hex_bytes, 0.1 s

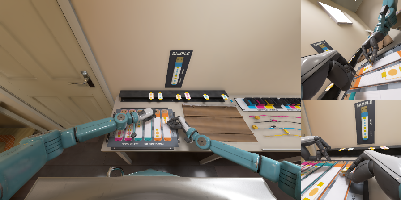R 122 600 307, -76 60 25, 11 -26 96, 0, tips 16 39 123, 17 50 124, 7 45 63. L 27 565 335, 51 81 30, -70 59 -40, 0, tips 21 -44 80, 18 -48 125, 6 -44 75. Base. Head 0 50. Camera 628, 0 77 64, 100 0 0

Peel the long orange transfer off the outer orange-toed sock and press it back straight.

80380B8027B87E9841FFF800800800800800800800800800800800800800800800FFF800800800800800800800800800800800800800800
